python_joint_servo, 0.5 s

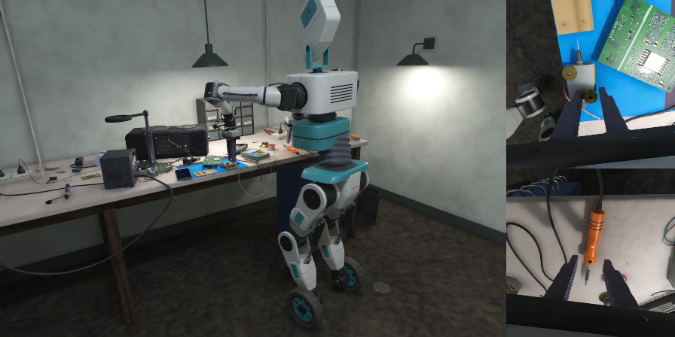R joints 102 47 -123 128 -122 72 -69, 424 -227 76, 36 -14 -92, 37 93 0, 46. L joints 98 39 -120 96 94 -64 -47, 477 211 46, 0 0 -100, 98 -19 0, 31. Torso joints 341. Base. Camera -920 1299 566, 71 -63 -31, -67 -74 -4
right.servo_j([1.775, 0.822, -2.150, 2.242, -2.135, 1.264, -1.204])
right.gripper.move(0.046)
left.servo_j([1.714, 0.674, -2.095, 1.670, 1.646, -1.124, -0.815])
left.gripper.move(0.031)
torso.move(0.341)
base.move(0.000, 0.000, 0.000)

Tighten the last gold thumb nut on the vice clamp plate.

right.servo_j([1.768, 0.819, -2.154, 2.239, -2.145, 1.261, -1.198])
left.servo_j([1.708, 0.669, -2.098, 1.670, 1.635, -1.120, 0.301])
torso.move(0.346)
